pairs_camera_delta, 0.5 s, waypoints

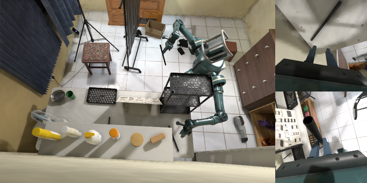R 261 -399 1580, -44 59 67, 8 -72 69, 13. L 406 388 1370, 0 64 77, 73 -52 44, 32. Base. Camera 1582, 2 -39 -92

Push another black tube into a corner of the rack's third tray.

R: position x=-71 y=+14 z=+11 rotation rx=+15.0 ry=-29.0 rz=-11.3 grip=-13 | L: position x=-39 y=+84 z=+87 rotation rx=-10.3 ry=+23.6 rz=+12.3 | base forward=+0 left=+0 turn_left=+0.0
